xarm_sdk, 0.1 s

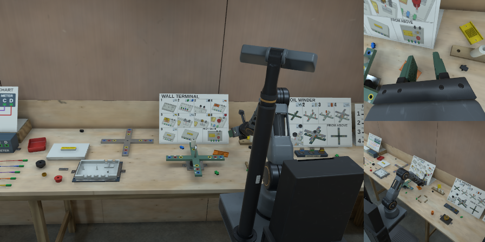R 628 -10 121, 76 23 -60, 28 -96 -1, 38. Base. Camera -862 573 978, 88 -16 -45, -17 -99 4
arm.set_servo_cartesian([628.1, -10.5, 120.6, -179.2, -52.8, 15.8])
arm.set_gripper_position(344)
base.move(0.0, 0.0, 0.0)

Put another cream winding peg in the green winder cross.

arm.set_servo_cartesian([640.4, -63.5, 114.6, -179.5, -52.3, 9.6])
